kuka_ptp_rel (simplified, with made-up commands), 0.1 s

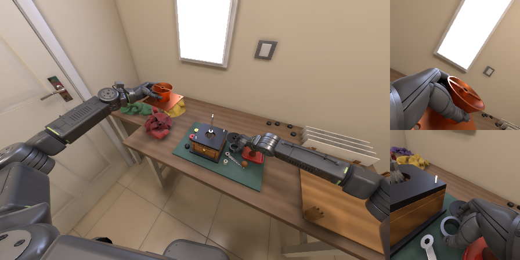R joints 67 46 -89 97 46 -38 77, 579 -113 43, 0 44 -90, 100 0 0, 28, tips 12 11 105, 12 66 105, 5 37 54, -8 33 49, -18 33 44. L joints 56 62 -52 85 142 -29 7, 626 250 290, 15 -96 -23, -98 -12 -15, 61, tips 12 -1 105, 17 -81 106, 3 -68 106, -10 -70 102, -24 -81 89. Torso joints 701. Base. Camera 135 15 574, 70 12 -70, 18 -98 0

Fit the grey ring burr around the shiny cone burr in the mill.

R: PTP_REL {A1 0.97, A2 0.52, A3 0.41, A4 1.12, A5 1.08, A6 -1.16, A7 -0.30}
R: GRIP(12.7)
L: GRIP(46.0)
L: SET_thumb({thumb_x -2.1, thumb_y 0.1, thumb_z 0.0})
